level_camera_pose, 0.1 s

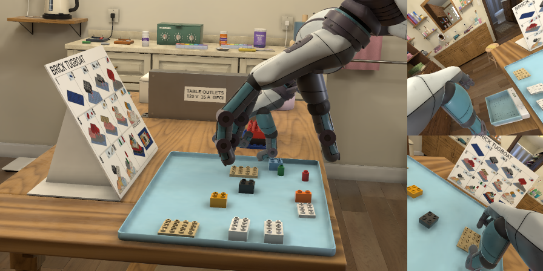R 109 399 1500, 0 100 0, -99 0 10, 31, tips 24 22 136, 24 94 137, 9 54 92. L 112 223 895, 0 100 0, 100 0 7, 119, tips 22 14 152, 30 -130 154, 6 -130 154. Base. Camera 438, 1 23 97, 100 -4 0
R527600625500600500401500510031t500500500i500500500m500500500 L528556474500600500600500507119t500500500i500500500m500500500 B500500500

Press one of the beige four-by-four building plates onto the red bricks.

R527604625500600501401500510031i500500499m500500499
